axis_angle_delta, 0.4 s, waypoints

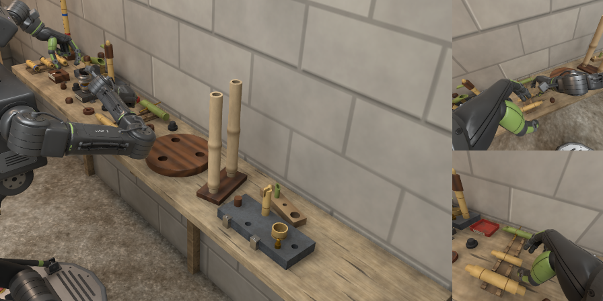R 496 139 126, 13 45 -89, 99 2 15, 43, tips 15 18 124, 24 76 125, 6 75 125, -10 40 66, -22 39 59. L 332 199 314, 0 -43 -90, -100 -1 0, 50, tips 15 -14 124, 23 -79 126, 6 -79 125, -10 -40 66, -21 -39 60. Base. Camera -283 -1355 971, 56 64 -53, 77 -64 4

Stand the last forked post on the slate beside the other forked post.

right position: 3.1 5.1 -6.3; rotation: 0.41 -0.91 0.09 1.7; gripper: 4.3; thumb: 0.1 0.0 0.0; index: 0.0 0.0 0.0; middle: 0.0 0.1 0.0; ring: 0.0 0.0 0.0; little: 0.0 0.0 -0.1
left position: 0.0 0.0 0.0; gripper: 5.1; thumb: 0.0 0.0 0.0; index: 0.0 0.0 0.0; ring: 0.0 0.0 -0.1; little: 0.0 0.0 -0.1
base: 0.0 0.0 0.0
